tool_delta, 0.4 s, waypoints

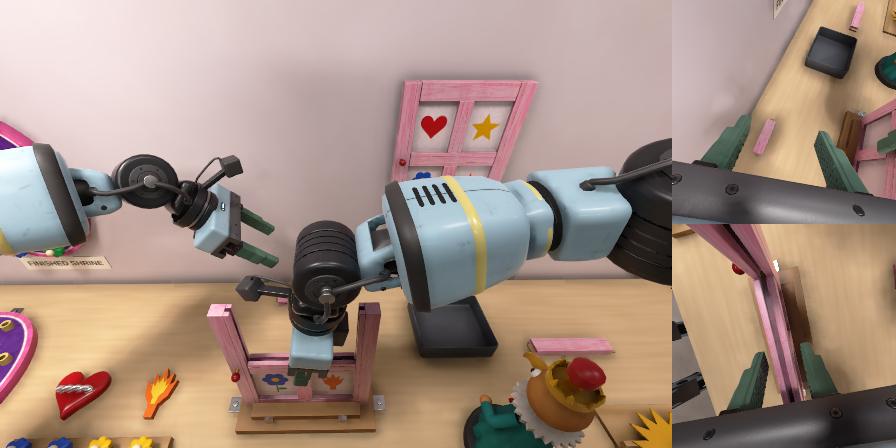R -49 428 221, -19 98 0, -1 0 100, 36. L -120 348 394, 65 73 23, 24 9 -97, 70. Base. Camera 1355, 0 61 79, 100 0 0

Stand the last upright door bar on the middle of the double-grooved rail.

R508500458500500500500 L482499527497501501500 B500500500
